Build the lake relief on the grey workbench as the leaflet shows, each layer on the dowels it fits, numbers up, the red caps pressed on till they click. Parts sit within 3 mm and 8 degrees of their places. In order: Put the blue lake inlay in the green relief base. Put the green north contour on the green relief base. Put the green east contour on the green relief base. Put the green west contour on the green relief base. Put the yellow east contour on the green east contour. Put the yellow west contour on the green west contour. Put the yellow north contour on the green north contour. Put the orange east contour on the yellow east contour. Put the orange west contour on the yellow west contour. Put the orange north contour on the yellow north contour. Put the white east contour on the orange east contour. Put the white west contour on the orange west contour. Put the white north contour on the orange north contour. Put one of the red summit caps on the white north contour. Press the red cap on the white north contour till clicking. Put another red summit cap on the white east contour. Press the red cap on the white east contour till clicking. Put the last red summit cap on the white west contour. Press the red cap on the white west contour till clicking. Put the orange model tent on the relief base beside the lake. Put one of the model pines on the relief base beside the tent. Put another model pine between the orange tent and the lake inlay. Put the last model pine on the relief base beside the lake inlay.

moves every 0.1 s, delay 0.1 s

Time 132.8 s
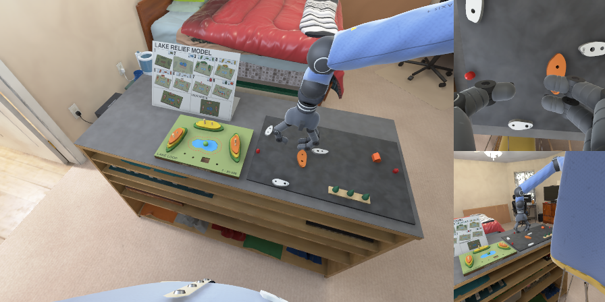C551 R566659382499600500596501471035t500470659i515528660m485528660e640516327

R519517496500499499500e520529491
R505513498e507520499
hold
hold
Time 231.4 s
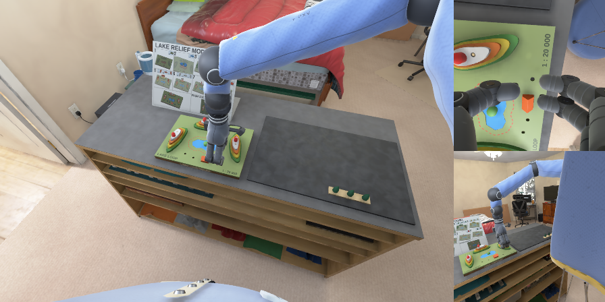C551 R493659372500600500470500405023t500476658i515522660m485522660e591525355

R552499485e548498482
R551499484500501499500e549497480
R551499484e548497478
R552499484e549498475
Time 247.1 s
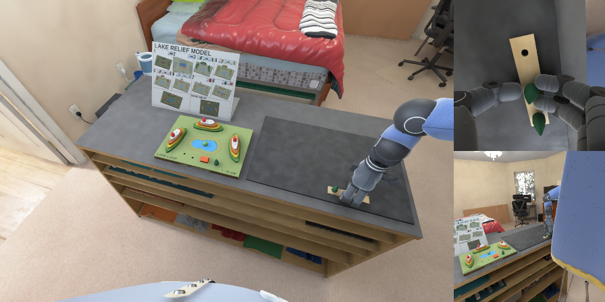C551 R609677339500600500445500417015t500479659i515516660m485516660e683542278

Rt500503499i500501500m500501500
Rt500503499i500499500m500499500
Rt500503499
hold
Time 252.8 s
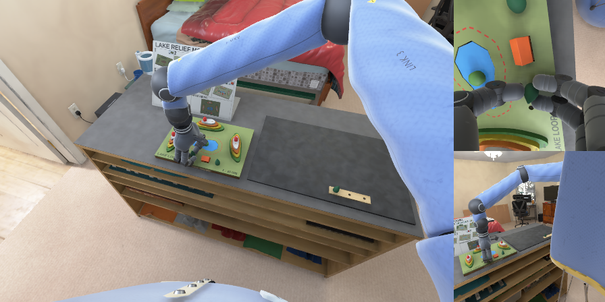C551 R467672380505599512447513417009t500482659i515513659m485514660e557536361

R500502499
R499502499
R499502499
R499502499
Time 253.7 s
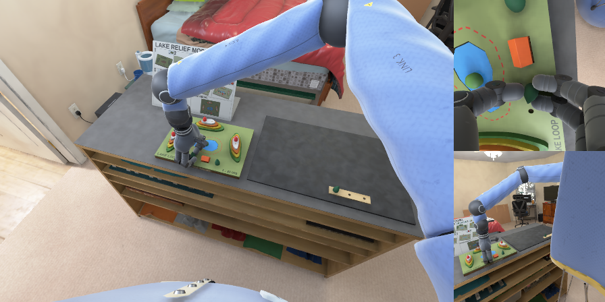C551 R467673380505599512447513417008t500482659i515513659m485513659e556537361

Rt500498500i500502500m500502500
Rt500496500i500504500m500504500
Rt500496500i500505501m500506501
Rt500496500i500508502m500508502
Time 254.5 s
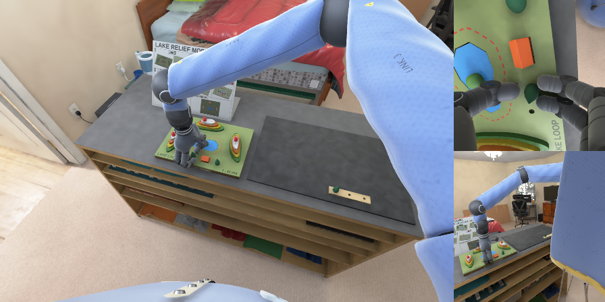C551 R467673380505599512446513417021t500476659i515519658m485521659e556537361

Ri500507504
hold
Ri500506504m500504503
hold
R498501498i500505503m500503502
R499493498t500502499i500501501m500500501
R503482497t500504498i500498500m500498499e506488499
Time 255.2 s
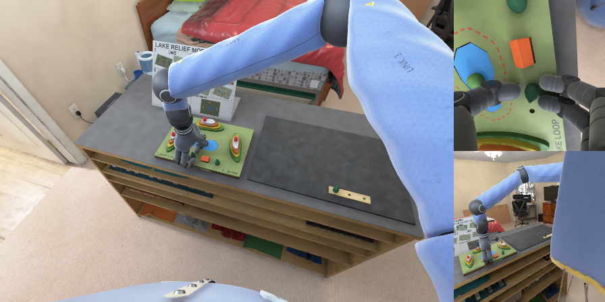C551 R467673380505599512446513417023t500477659i515522659m485523660e557537361

R515471494500500500500t500505498i500495498m500496498e519477497
R529466491499500500500m500496498
R542472487t500497502i500500501m500499501
R549481486498500501500t500496501
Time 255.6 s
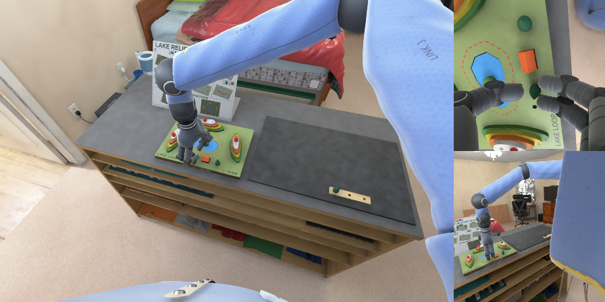C551 R473663378505599512446513416016t500482657i515520659m485521659e565529359

R553490485t500496501m500501501e554493491
R553495486498501500500e553493489
R552497485498501500500e552495487
R552499484498500500500e553498485
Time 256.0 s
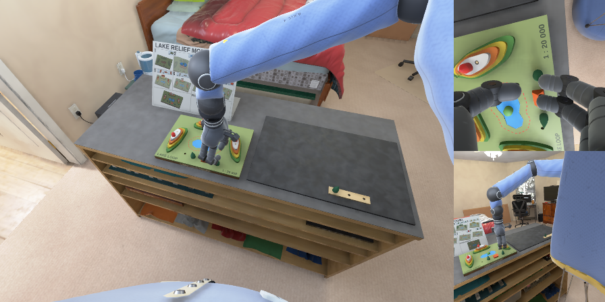C551 R492658373504599511446511416021t500478658i515521660m485521660e586524356

R553499484498500500500e552499483
R553499485498500500500e553499480
R552499485498500500500e552499478
R552499485498500500500e552500475
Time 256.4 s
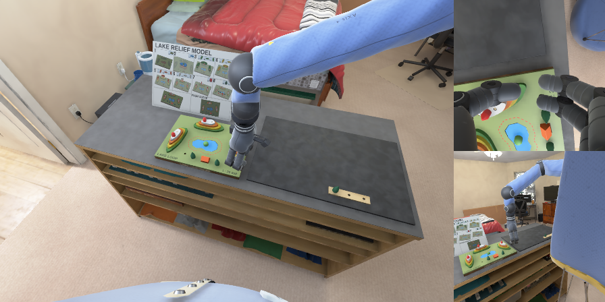C551 R517658366503600508446508416021t500477658i515521660m485521660e609523348

R552499485498501500500e553500472
R552499484498501500500e550500470
R552499484498500500500e550500467
R552499485498500500500e550500464
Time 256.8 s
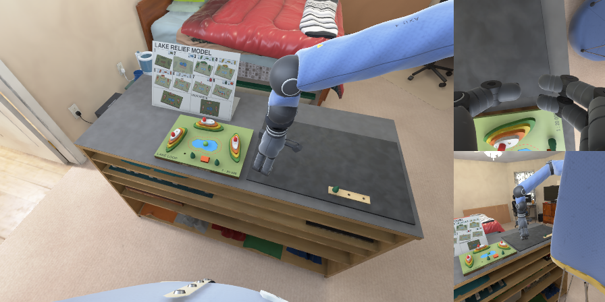C551 R536658360502600506445506417021t500477658i515521660m485521660e630522336

R552498485
R552498485498500500500
R552499484
R552499485498501500500e543503455
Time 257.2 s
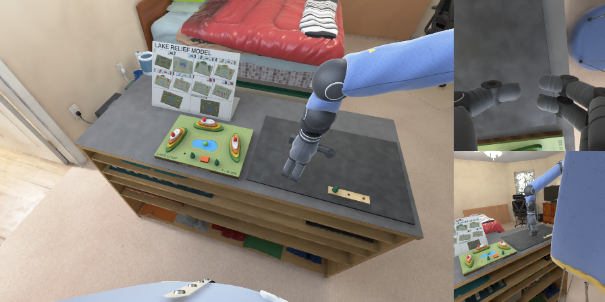C551 R561658353501600504445504416021t500477658i515521660m485521660e651522320

R552500485e539502454
R551501485498500500500e537504453
R549505485e534509454
R545508487
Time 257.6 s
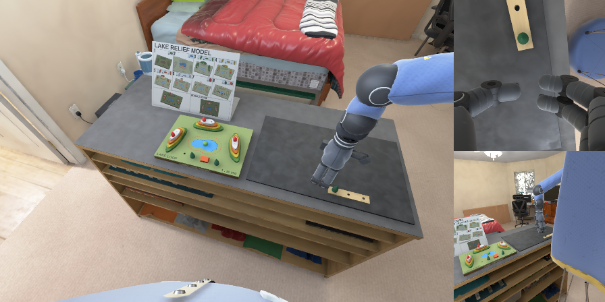C551 R584659346500600501445501417021t500477658i515521660m485521660e668523300

R529511491499500499500e522520472
R513512495e514525486
R503508499e505518496
R499503500
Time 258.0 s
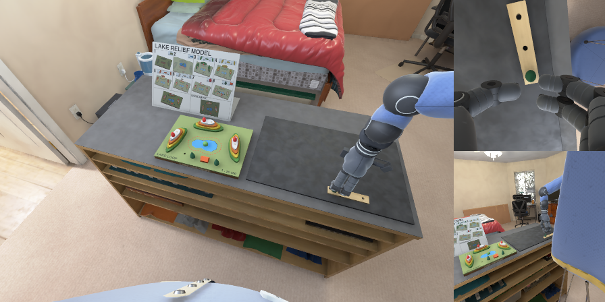C551 R597663343500600500445500416021t500477658i515521660m485521660e677531289

hold
hold
R499498499
hold
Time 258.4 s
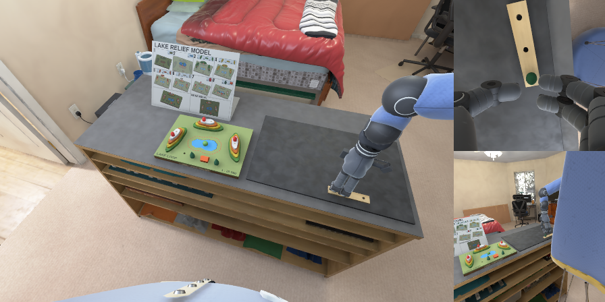C551 R597664342500600500445500416021t500477658i515521660m485521660e677532288

hold
R498498500
hold
hold
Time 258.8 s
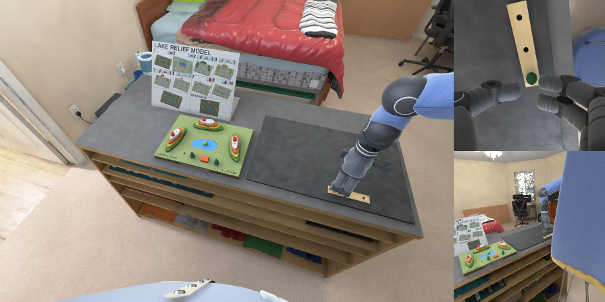C551 R597664343500600500445500416021t500477658i515521660m485521660e677532288

hold
R499506499
R498514500500501500500
R498522500
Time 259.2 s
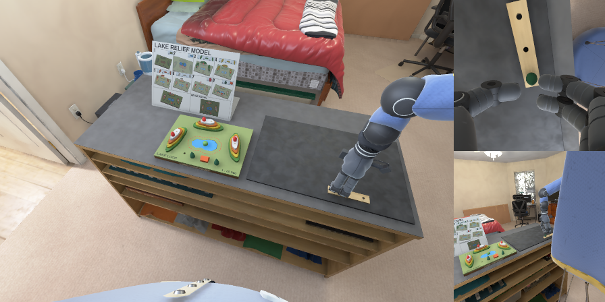C551 R597666343500600500445500417021t500477658i515521660m485521660e677532289

R498524499
R499519499501500501500
R499512499e502507498
Re501501499
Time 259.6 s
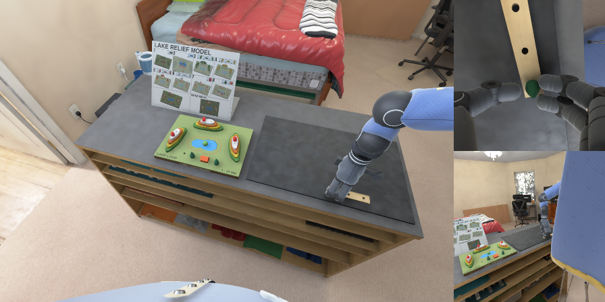C551 R597674343500600500444500417021t500477658i515521660m485521660e676538291

R498500499
hold
hold
R500499499t500505500i500495500m500496500
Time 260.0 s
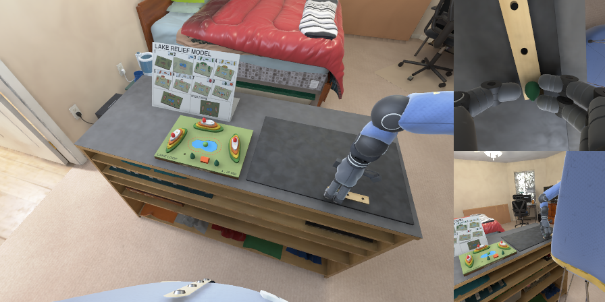C551 R597677343500600500444500417021t500477658i515521660m485521660e676539291

R501499498t500506500m500495500
Ri500495500m500495500
Rt500500499i500499500m500499500
Rt500501499i500498499m500499499
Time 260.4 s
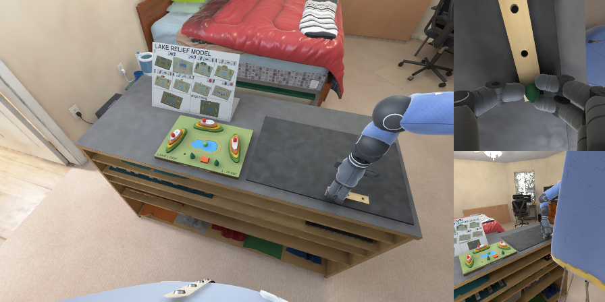C551 R597677342499600500444500417011t500483658i515516660m485517660e677539291

Rm500499499
Rt500502499i500498499m500498499
Rt500502499
Ri500498499
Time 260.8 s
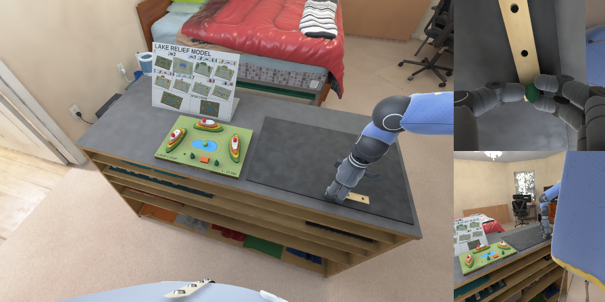C551 R597677342499600500444500417010t500483658i515515660m485516660e677539291

hold
Rt500502500
hold
Rm500498500
hold
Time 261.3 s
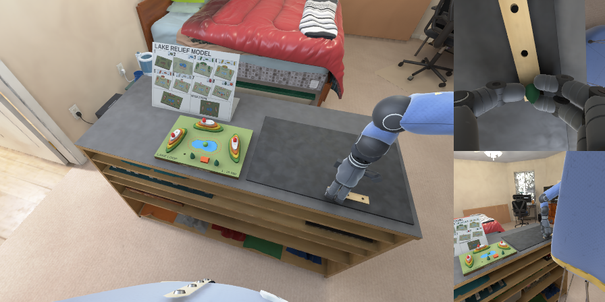C551 R597677342499600500444500417010t500483658i515515660m485516659e677539291

Rt500502499m500497499
R499497499t500501500i500499500m500498499
R499491499
R497482500
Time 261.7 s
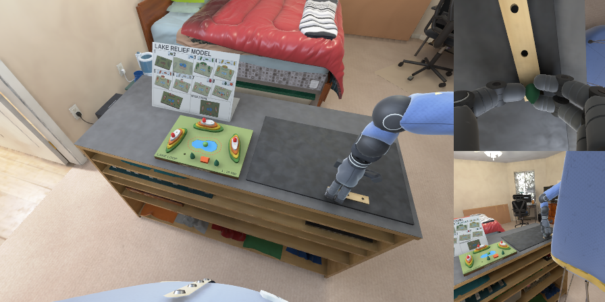C551 R597677342499600500444500417009t500484658i515515660m485516660e677539291

R489470502
R478462506
R463465510e479480527
R452475513t500502499i500498500m500498499e471483539
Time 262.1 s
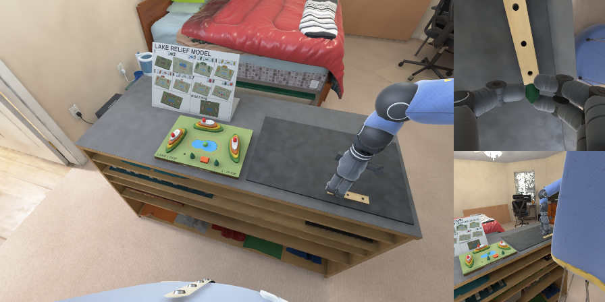C551 R593666344499600501444500417010t500483658i515515660m485516660e675534292

R446485516t500503498e464489546
R445492516
R444496516t500502499
R444497515500499500500e458500544
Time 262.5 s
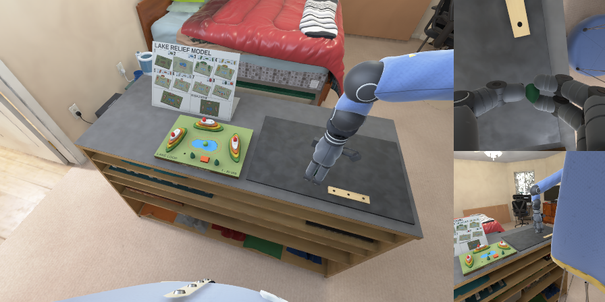C551 R573658350500600500444500417009t500484658i515515660m485516660e661527310

R444499515e456500542
R444499516e455502539
R444499516e457504535
R444498516e455505533
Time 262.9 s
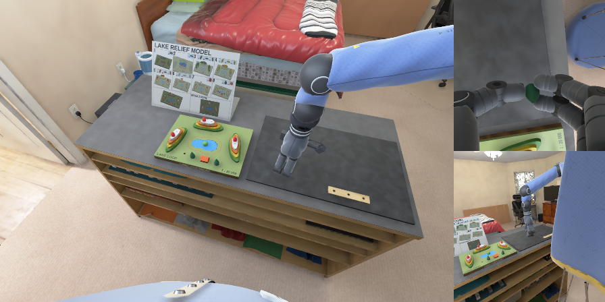C551 R549658357500600500445500416009t500484658i515515660m485516660e642527329

R444499514e456505530
R444499515e453505528
R444499516e452505526
R444498516e453505523
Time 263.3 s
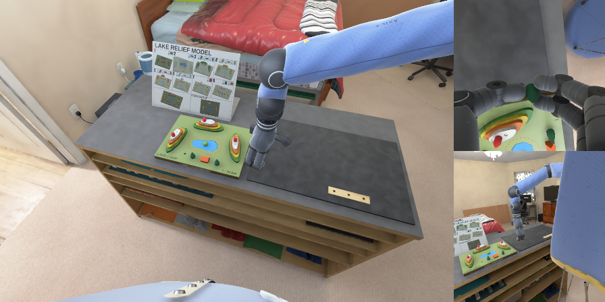C551 R526658364500600500445500416009t500484658i515515660m485516660e621528343

R444498515e452506521
R444500515e452506519
R444499516
R444499516
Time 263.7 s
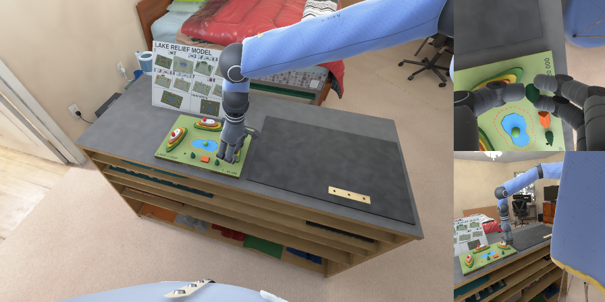C551 R503658372500600500445500416009t500484658i515515660m485516660e600529353

R444499515
R445501515e447507511
R444504515e446508509
R445508515501499500500e447511507
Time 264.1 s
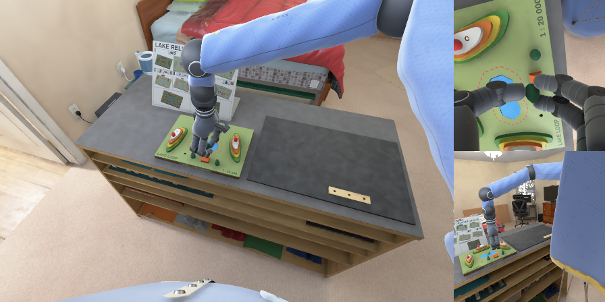C551 R480658379500600500445500416009t500484658i515515660m485516660e577532358

R451517514i500498499e451518505
R459523512t500502499m500497499e458520503
R475524507501500501500
R491519502
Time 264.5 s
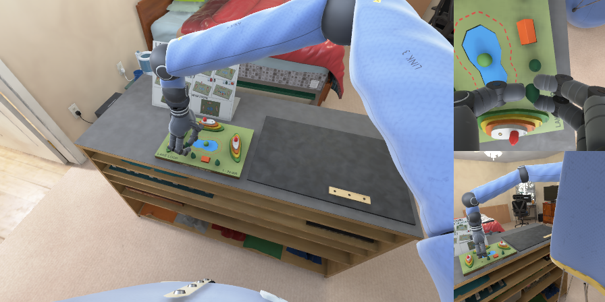C551 R460665385501600499446500416009t500484658i515514660m485516660e556537361

R500510499
Rm500498499
R500499499i500499499
hold
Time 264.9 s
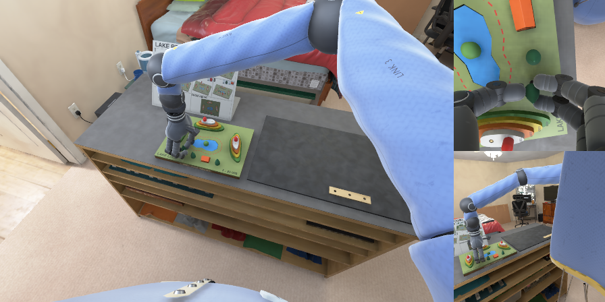C552 R458670386500600500446500416009t500484658i515514660m485515660e553541361

hold
hold
R500500499
R501500499
hold
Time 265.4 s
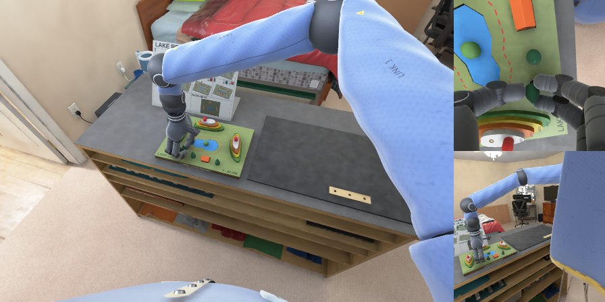C551 R458670386500600500446500416009t500484658i515515660m485516660e554541361

hold
hold
R500501498499500501500
R500504497
R500504497499500501500
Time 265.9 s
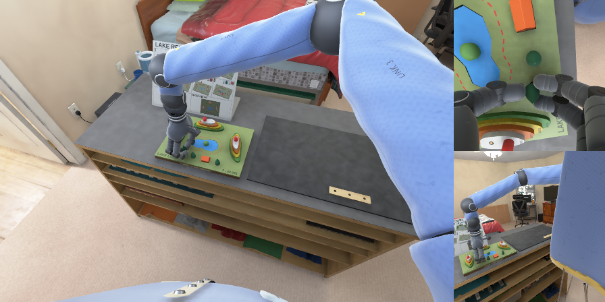C551 R458671386499600499446499416009t500484658i515515660m485516660e554542361

R500503498
R500502499
R500502499
R500502500
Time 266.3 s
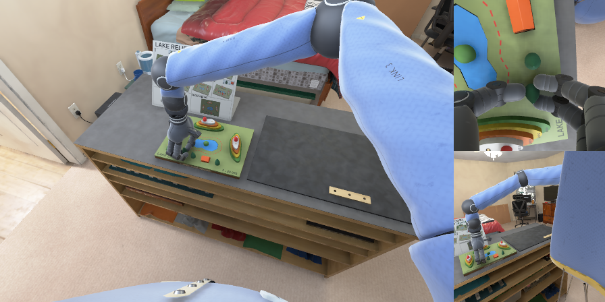C551 R458673385498600499446498416009t500484658i515515660m485516660e555544361

R499502500
R499501499
hold
hold
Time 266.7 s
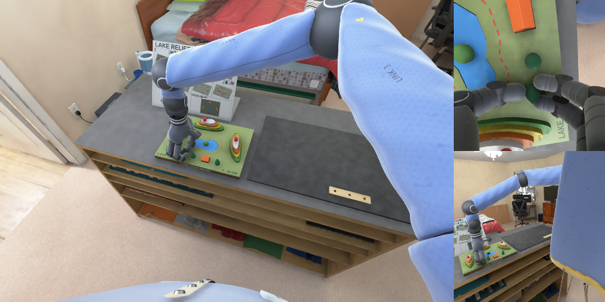C551 R458674385499600499446498416009t500484658i515514660m485515660e555544361

Rt500501500i500499500m500499499
Rm500499500
Rt500499500i500501500m500501500
Rt500498500i500502500m500502500
Rt500496500i500504500m500504500
Rt500495500i500505500m500505500
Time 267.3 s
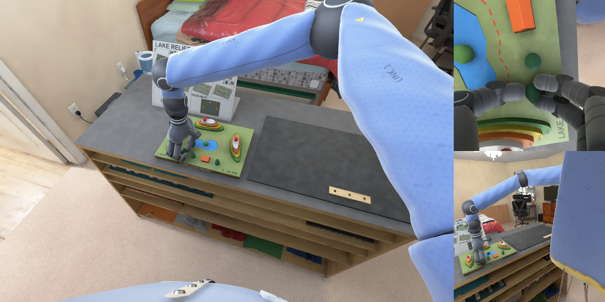C551 R458674385498600499446498416011t500483658i515515660m485517660e555544361

Rt500494501i500506500
Rt500495501i500506500
Rt500496501i500503500
Rt500497501
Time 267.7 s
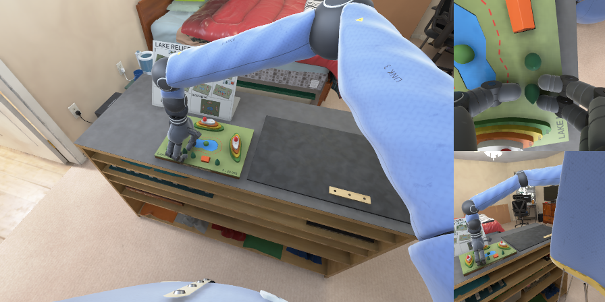C551 R458674385499600499446498416020t500478658i515520660m485521660e555544361

Ri500499500
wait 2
R500491499t500489501i500509500m500509500
R500481499t500480506i500517507m500518507
R500466499t500481514i500522517m500522517
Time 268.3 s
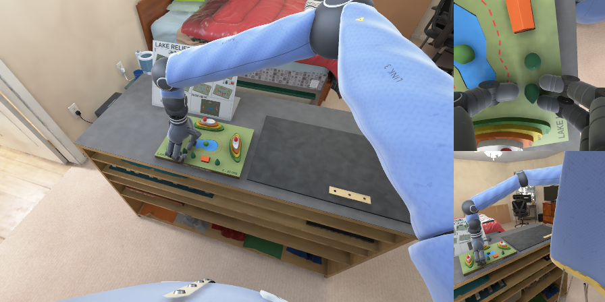C551 R458673385499600499446498416028t500473659i515523660m485523660e555544361

R501455499t500488515m500516515
R508450501e510466496
R517452502e516464495
R530461505t500499501e523457492
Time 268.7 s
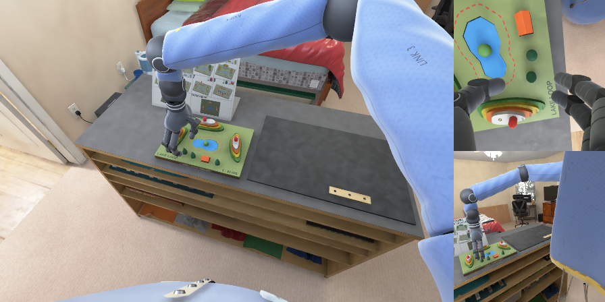C551 R460656385498600499446499416069t500454674i515546676m485545676e559532360

R540470507t500501499e531462491
R548479508t500500499e539476491
R550486508
R552491509
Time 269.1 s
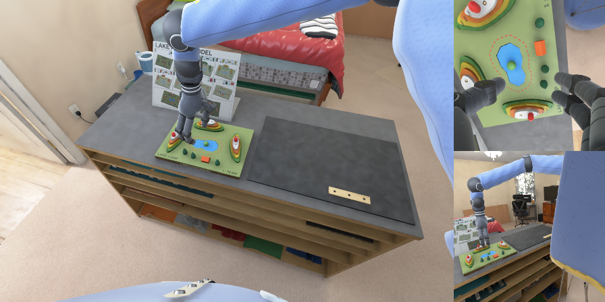C551 R472644388498600499446499416069t500454675i515545677m485545677e572518357

R552493509
R551494509e539495490
R550494508e537492488
R550493509
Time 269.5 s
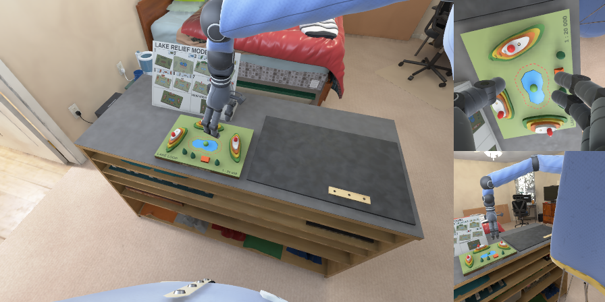C552 R497640392498600499446498416069t500453675i515545677m485545677e591515352

R551493509
R551493509
R548494508
R537495506
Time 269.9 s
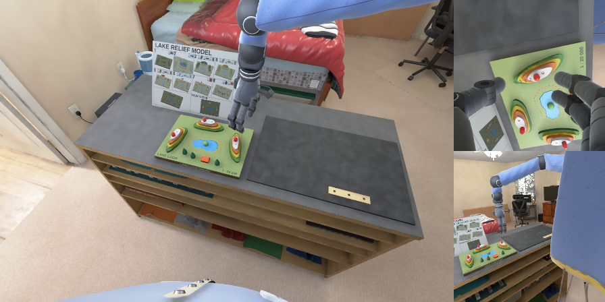C551 R519638396498600499446498416069t500453675i515545677m485545677e608512345

R525496504e514496492
R512498502
hold
hold
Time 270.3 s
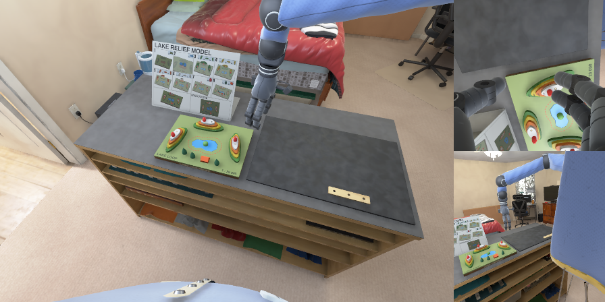C551 R531637398498600499446498416069t500453675i515545677m485545677e615510341

hold
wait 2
R498498499
hold
R498498499
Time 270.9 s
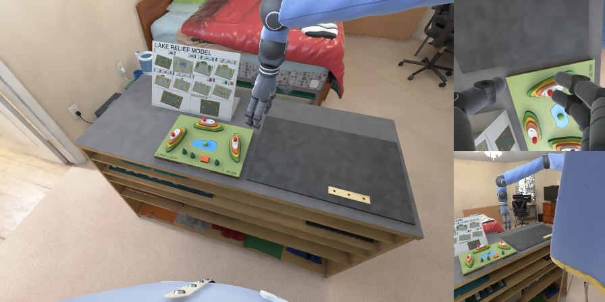C551 R531637398498600499446498416069t500453675i515545677m485545677e615510341

hold
hold
hold
hold
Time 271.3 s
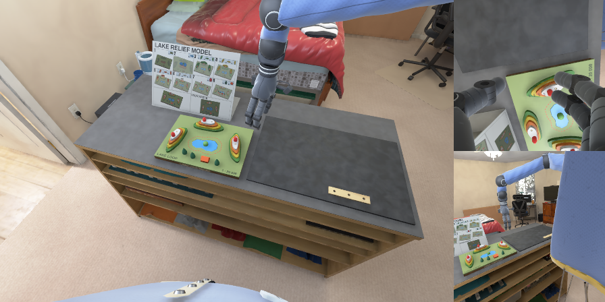C551 R531636398498600499446498416069t500453675i515545677m485545677e615510341

hold
hold
hold
hold
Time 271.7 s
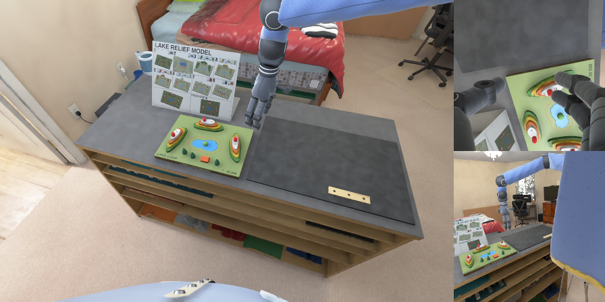C551 R531636398498600499446498416069t500453675i515545677m485545677e615510341

done
